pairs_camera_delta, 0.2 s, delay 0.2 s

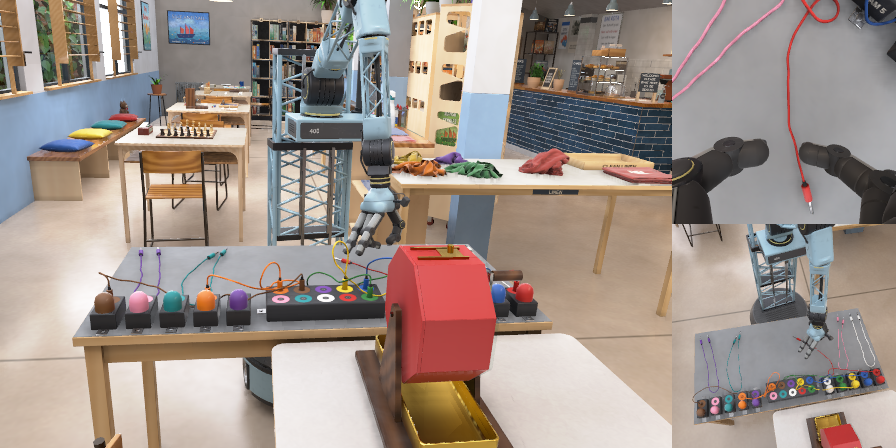R 141 64 1558, 7 98 18, -76 17 -63, 29, tips 0 -27 157, 30 124 157, 0 25 160, -30 119 162. Base. Camera 614, 4 -95 -31

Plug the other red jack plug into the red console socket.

position x=-69 y=+5 z=+24 rotation rx=+8.7 ry=-15.2 rz=+6.9 grip=+1 thumb thumb_x=+0 thumb_y=+0 thumb_z=+0 index index_x=+0 index_y=+0 index_z=+0 middle middle_x=+0 middle_y=+0 middle_z=+0 ring ring_x=+0 ring_y=+6 ring_z=-6 | base forward=+0 left=+0 turn_left=+0.0
